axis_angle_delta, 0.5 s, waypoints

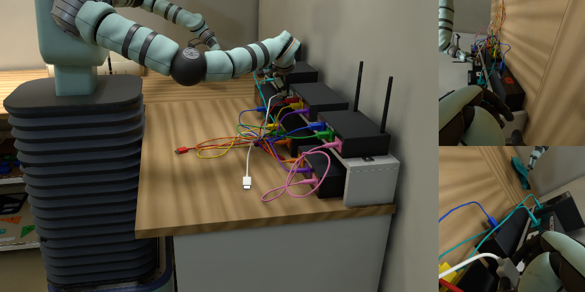R 614 -144 124, 23 0 -97, 7 100 2, 9, tips 15 24 92, 15 52 93, 6 38 52. L 508 347 118, 61 5 -79, -9 100 0, 8, tips 14 -25 90, 15 -54 92, 6 -37 62. Base. Camera 258 -1318 531, 12 90 -43, 99 -14 -2

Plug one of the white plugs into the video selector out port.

right position: 0.9 0.1 -0.4; rotation: -0.99 -0.10 -0.03 0.9; gripper: 0.0; thumb: 0.2 2.6 -1.7; index: 0.5 -2.4 -1.8; middle: 0.0 0.0 0.0
left position: 0.1 0.0 0.0; rotation: 0.95 0.28 0.14 0.1; gripper: 0.7; thumb: 0.0 0.0 0.0; index: 0.0 0.0 0.0; middle: 0.0 0.0 -0.1
